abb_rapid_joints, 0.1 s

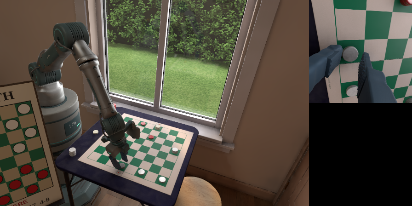R joints 25 47 99 23 37 -23, 563 -184 747, 7 22 -97, 34 91 23, 33. Torso joints 104. Base. Camera 856 -853 1484, -21 84 -50, 96 28 7
MoveAbsJ [24.9,46.7,99.4,22.6,37.4,-23.2], vmax, fine, tool0;
g_MoveTo 33.2;
Set_torso [103.7];
Set_base [0.0,0.0,0.0];

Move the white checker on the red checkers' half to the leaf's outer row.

MoveAbsJ [24.9,47.2,99.1,22.4,37.4,-23.1], vmax, fine, tool0;
